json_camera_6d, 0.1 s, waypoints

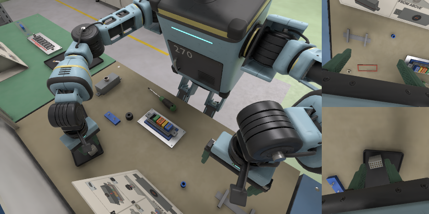R -268 151 651, 0 62 78, -64 60 -48, 44. L 162 166 426, 1 62 78, -76 -50 41, 110. Base. Camera 1504, -1 -62 -78
{"right": {"position": [-0.268, 0.151, 0.651], "rotation": [0.765, 0.507, -0.396, -0.644, 0.599, -0.477], "gripper": 0.044}, "left": {"position": [0.162, 0.166, 0.426], "rotation": [-0.645, 0.602, -0.471, -0.764, -0.502, 0.406], "gripper": 0.110}, "base": [0.000, 0.000, 0.000]}

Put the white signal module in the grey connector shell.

{"right": {"position": [-0.269, 0.159, 0.661], "rotation": [0.770, 0.496, -0.401, -0.637, 0.605, -0.477], "gripper": 0.044}, "left": {"position": [0.162, 0.166, 0.426], "rotation": [-0.645, 0.602, -0.471, -0.764, -0.501, 0.406], "gripper": 0.110}, "base": [0.000, 0.000, 0.000]}
